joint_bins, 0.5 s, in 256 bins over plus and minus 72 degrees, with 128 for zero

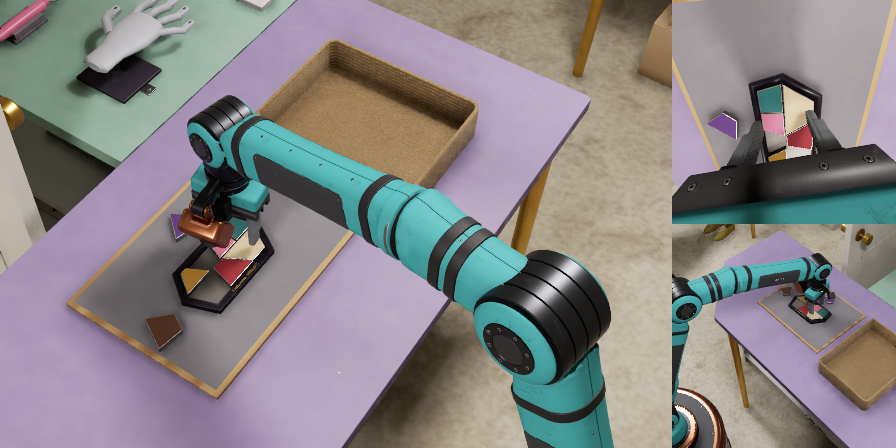R joints -4 18 88 0 74 -111, 824 55 57, 0 1 -100, -91 -42 0, 59. Camera 0 584 1301, 46 -42 -79, -66 -75 1

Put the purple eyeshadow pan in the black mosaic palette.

124 142 108 128 134 72 137
